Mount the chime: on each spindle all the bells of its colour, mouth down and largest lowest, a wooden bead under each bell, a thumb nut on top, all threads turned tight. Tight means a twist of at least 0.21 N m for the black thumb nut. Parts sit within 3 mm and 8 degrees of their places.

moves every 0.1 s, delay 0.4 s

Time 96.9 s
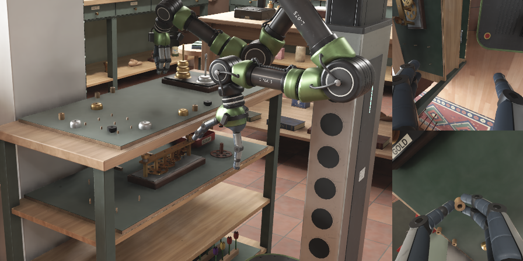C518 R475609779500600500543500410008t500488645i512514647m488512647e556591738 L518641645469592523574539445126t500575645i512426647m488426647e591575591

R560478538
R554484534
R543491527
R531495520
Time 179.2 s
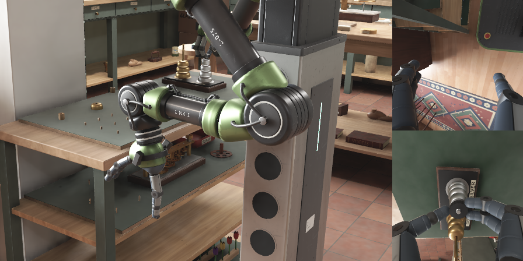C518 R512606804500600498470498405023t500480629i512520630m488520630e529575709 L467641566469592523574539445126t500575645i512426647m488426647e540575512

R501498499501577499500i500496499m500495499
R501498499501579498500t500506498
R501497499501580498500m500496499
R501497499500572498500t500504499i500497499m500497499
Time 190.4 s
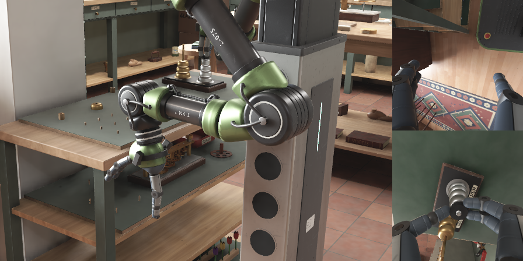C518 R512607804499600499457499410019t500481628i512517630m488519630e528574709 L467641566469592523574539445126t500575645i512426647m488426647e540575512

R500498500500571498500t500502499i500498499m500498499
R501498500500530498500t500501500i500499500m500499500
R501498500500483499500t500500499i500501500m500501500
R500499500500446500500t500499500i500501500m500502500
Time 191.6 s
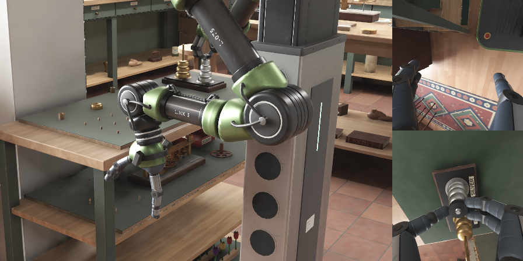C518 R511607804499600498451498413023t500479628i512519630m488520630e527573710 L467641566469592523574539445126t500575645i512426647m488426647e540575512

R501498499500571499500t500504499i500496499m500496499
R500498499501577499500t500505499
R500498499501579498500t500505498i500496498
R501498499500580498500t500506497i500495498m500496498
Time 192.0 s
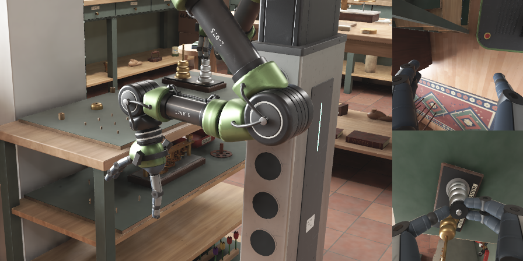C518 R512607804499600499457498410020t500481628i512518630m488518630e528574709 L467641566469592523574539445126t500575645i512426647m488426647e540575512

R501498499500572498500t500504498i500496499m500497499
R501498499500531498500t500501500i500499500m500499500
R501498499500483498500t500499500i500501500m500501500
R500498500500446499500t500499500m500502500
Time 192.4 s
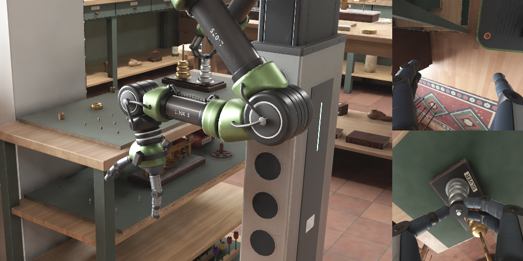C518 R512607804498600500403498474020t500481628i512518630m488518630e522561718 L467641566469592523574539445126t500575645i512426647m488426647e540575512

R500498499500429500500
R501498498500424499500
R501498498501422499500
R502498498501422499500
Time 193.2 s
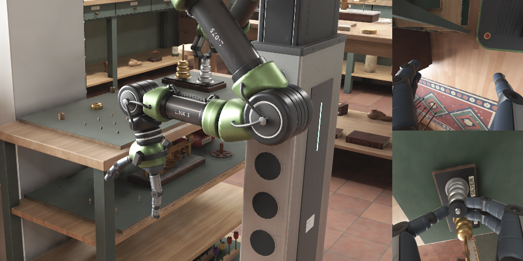C518 R511607804499600498451498413023t500479629i512519630m488519630e527573710 L467641566469592523574539445126t500575645i512426647m488426647e540575512

R500498499500572499500i500496498
R500498499501577499500i500496499m500495499
R501498499500579498500
R501498499500580498500t500504499m500497499
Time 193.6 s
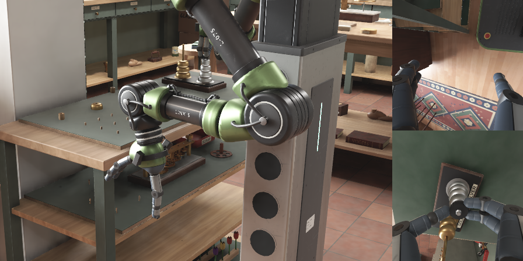C518 R512607804499600499457498410019t500481628i512517630m488518630e528574709 L467641566469592523574539445126t500575645i512426647m488426647e540575512

R501497499500572498500t500503499i500498499m500498499
R501497499500531498500t500501500i500499500m500499500
R501498500500483498500t500500499i500501500m500501500
R501498500500447499500t500499500i500501500m500502500
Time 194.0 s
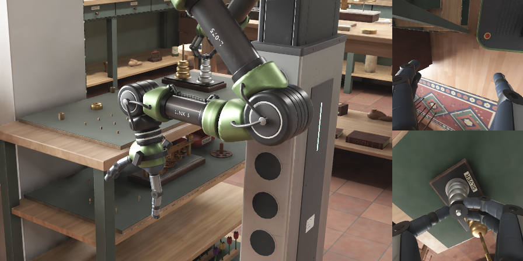C518 R512607804498600500403498474019t500481628i512517630m488517630e523561718 L467641566469592523574539445126t500575645i512426647m488426647e540575512

R500498499500429499500
R501498498501423499500m500501500
R501498498501422499500t500501499
R501498498501421499500i500499499
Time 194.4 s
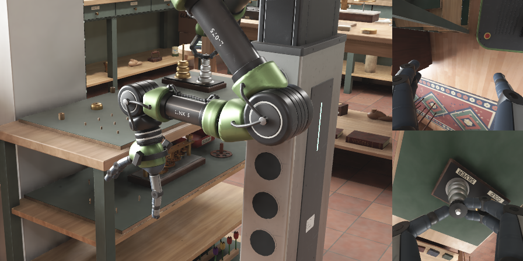C518 R512607804499600500402499481022t500479629i512519630m488518630e522559719 L467641566469592523574538445126t500575645i512426647m488426647e540575512

R502498499502430499500t500500501i500499500
R502498499502471500500t500503499i500497499m500498499
R502499499501518500500t500506497i500495498m500495498
R501499499500554500500t500507497i500495498m500494498
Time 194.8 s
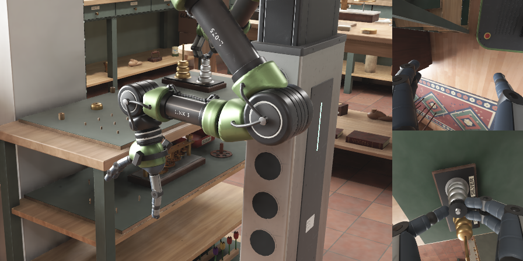C518 R511607804499600498451498413023t500479628i512519630m488519630e527573710 L467641566469592523574539445126t500575645i512426647m488426647e540575512

R501498499500571499500t500504498i500497499m500496499
R501498499501577499500t500504499
R501498499501579498500i500497499
R501498499501579498500m500496499
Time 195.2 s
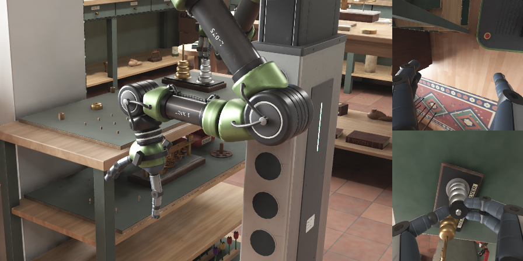C518 R512607804499600499456498410020t500481628i512518630m488518630e528574709 L467641566469592523574539445126t500575645i512426647m488426647e540575512

R501498499500575498500
R502497498500555498500
Rt500503499m500498500
Ri500498499m500499499
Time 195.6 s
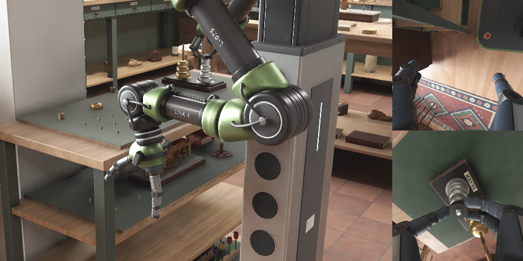C518 R512607804498600500403498475020t500481628i512518630m488517630e522561718 L467641566469592523574539445126t500575645i512426647m488426647e540575512

R501498499499504500500t500502499m500499499
Rt500501499i500499500
hold
Rt500502499
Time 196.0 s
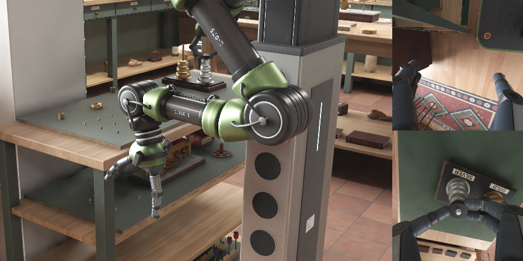C518 R512607804500600501402500522020t500480629i512518630m488517630e521549725 L467641566469592523574538445126t500575645i512426647m488426647e540575512

Rt500503499i500497499
R501499499500486501500t500502500i500499500m500499500
R501499499500463501500t500499500i500500501m500500501
R502499499500441501500i500501500m500501500
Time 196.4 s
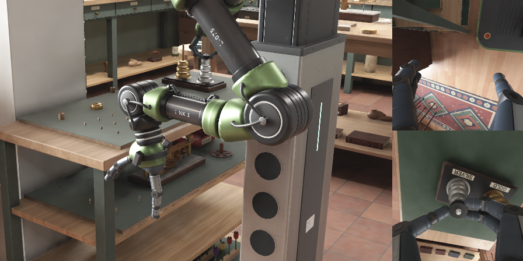C518 R512607804500600500403500523021t500480629i512518630m488518630e521548726 L467641566469592523574539445126t500575645i512426647m488426647e540574512

R502499498500428500500
R502499497500423499500
R502498498501421499500
R502498498502421499500
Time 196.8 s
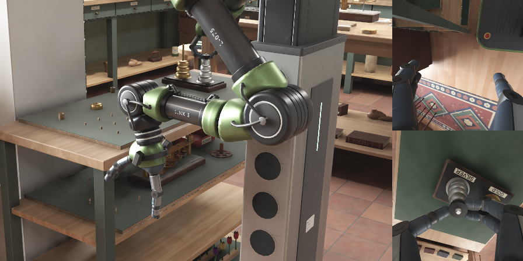C518 R512607804499600500400499492022t500479629i512520631m488518631e522557721 L467641566469592523574539445126t500575645i512426647m488426647e540574512

R501498499502421500500
R501498499502447500500
R501498500502494500500t500504499i500496499m500496499
R501499499501538500500t500508496i500494497m500494497
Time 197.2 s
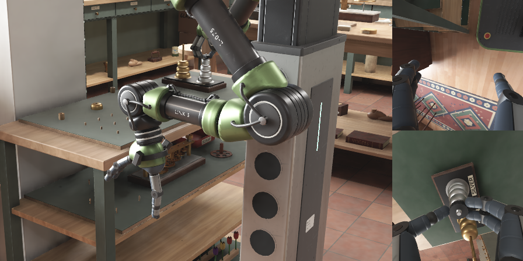C518 R512607804499600498442498419023t500479629i512520631m488519630e526572711 L467641566469592523574539445126t500575645i512426647m488426647e540574512

R500499499501565500500t500507497
R501499500501575500500t500505498i500497499m500493498
R501498500501578499500m500493498
R501498500501579499500t500505498i500497500
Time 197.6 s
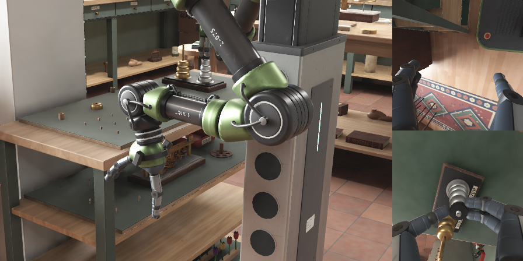C518 R512607804500600499465499406020t500481628i512517630m488519630e529575708 L467641566469592523574539445126t500575645i512426647m488426647e540575512

R502498500500579499500t500506498i500496499m500492497
R502498500500553498500t500503499i500498499m500496499
R502498500500506498500t500500499i500500499m500501500
R502498501500462499500t500498500i500501500m500502500
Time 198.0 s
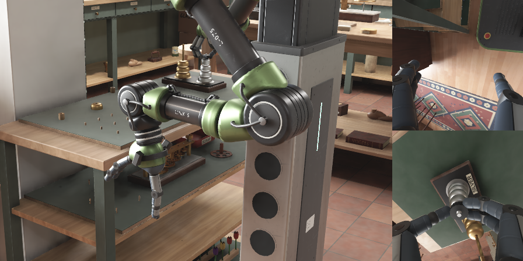C518 R512607804498600500407498464019t500482628i512517629m488519630e523564717 L467641566469592523574539445126t500575645i512426647m488426647e540575512

R501498501499435500500
R501498500499425500500
R501499498500422499500
R501499498501421500500i500498499
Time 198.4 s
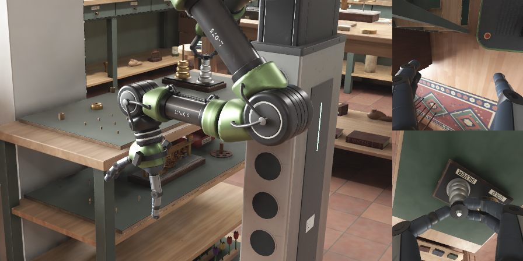C518 R512607804500600501400500491021t500480628i512518630m488520631e522558720 L467641566469592523574538445126t500575645i512426647m488426647e540575512

R501498498502421500500
Rt500500501m500499500
R501498500502495500500t500504499i500498500m500496499
R501499499501539500500t500507497i500495499m500494498
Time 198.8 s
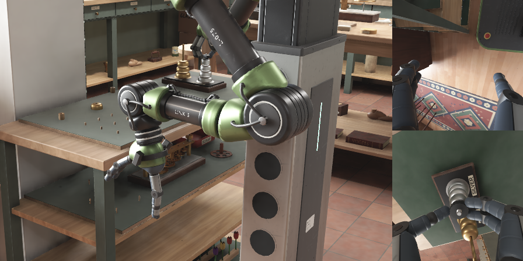C518 R512607804500600498442498419023t500480628i512519630m488520631e526572711 L467641566469592523574539445126t500575645i512426647m488426647e540574512

R500499499500565500500t500505497i500497499m500495498
R500498499500575499500t500503498m500496498
R500498500501578499500t500503499m500495498
R501498500501579498500t500504498
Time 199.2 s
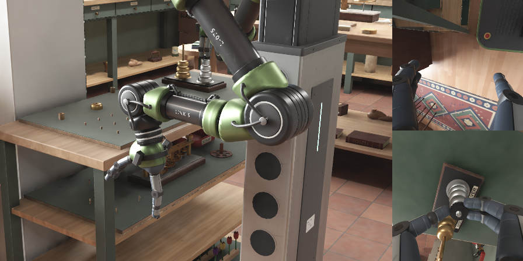C518 R512607804500600499465499406020t500481628i512517629m488520631e529575708 L467641566469592523574539445126t500575645i512426647m488426647e540575512

R502498500500580498500t500505498i500498499m500494497
R502497500500554498500t500502499i500499500m500497499
R502497501500507498500t500499500m500500501
R502498501500463499500i500501500m500501500
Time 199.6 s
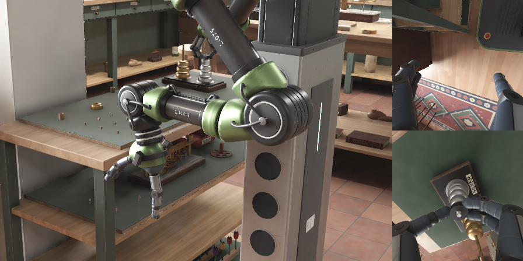C518 R512607804498600499407498464019t500482628i512516629m488519630e523564716 L467641566469592523574539445126t500575645i512426647m488426647e540575512

R501498501500436500500t500499500m500501500
R501498500500425499500
R501498499501422499500
R502498498501422499500i500498499
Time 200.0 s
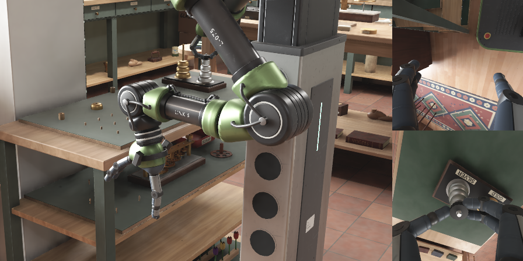C518 R512607804499600500401499490021t500480628i512517629m488520631e522558720 L467641566469592523574539445126t500575645i512426647m488426647e540575512

R502498498502422500500
R502498499502448500500t500500501i500500501m500499500
R501498500502495500500t500503499i500498500m500496499
R500498499501538499500t500507497i500496499m500494497
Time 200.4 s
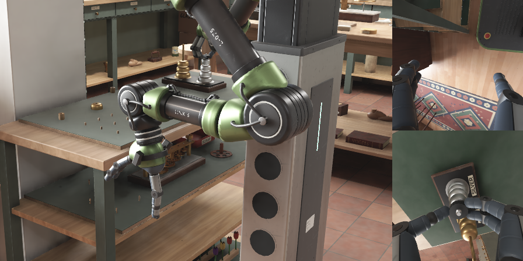C518 R512607804499600498442498419023t500480628i512519630m488520631e527572710 L467641566469592523574539445126t500575645i512426647m488426647e540575512

R500499499500564499500t500505498i500497499m500495498
R500498499500575499500t500503499i500499500
R501498500501579499500t500503499
R501497500501580498500i500499500m500495498
